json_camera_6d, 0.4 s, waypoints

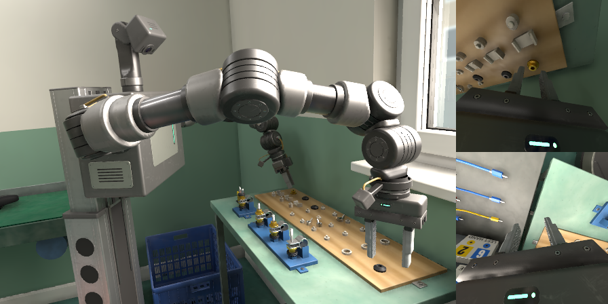R 304 195 593, 7 98 18, -74 -7 67, 50. L 274 140 1369, 41 91 3, 38 -20 90, 31. Base. Camera 455, -7 -98 -19
{"right": {"position": [0.304, 0.195, 0.593], "rotation": [-0.671, 0.181, -0.720, -0.738, -0.069, 0.671], "gripper": 0.050}, "left": {"position": [0.274, 0.140, 1.369], "rotation": [-0.829, 0.364, 0.425, 0.377, -0.199, 0.905], "gripper": 0.031}, "base": [0.000, 0.000, 0.000]}

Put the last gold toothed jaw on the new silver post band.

{"right": {"position": [0.304, 0.195, 0.593], "rotation": [-0.671, 0.180, -0.719, -0.738, -0.070, 0.671], "gripper": 0.050}, "left": {"position": [0.287, 0.162, 1.371], "rotation": [-0.828, 0.363, 0.427, 0.379, -0.200, 0.904], "gripper": 0.032}, "base": [0.000, 0.000, 0.000]}
